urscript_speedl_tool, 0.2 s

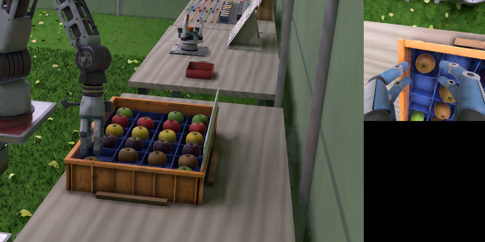R -217 682 1550, 1 98 -18, -2 18 98, 62, tips 18 -39 146, 18 39 146, -18 39 146, -18 -39 146. Base. Camera 797, 2 35 93, 100 -6 0

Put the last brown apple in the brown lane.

speedl(in_tool([0.002, 0.003, 0.056, 0.00, 0.00, 0.00]), a=5)
rq_move(135)
set_thumb([0.000, 0.012, 0.000])
set_index([0.000, -0.014, 0.000])
set_middle([0.000, -0.013, 0.001])
set_ring([0.000, 0.014, 0.001])
set_base([0.000, 0.000, 0.00])
